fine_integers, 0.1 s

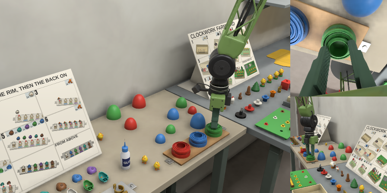R 615 1 42, 0 0 -100, 0 -100 0, 32. Base. Camera 636 1064 699, 19 -86 -47, -97 -22 1
61516,62,4223,-31404,-11,-5,3158,0,0,0

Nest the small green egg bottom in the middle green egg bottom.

61505,71,3807,-31407,-9,-8,2682,14,6,0
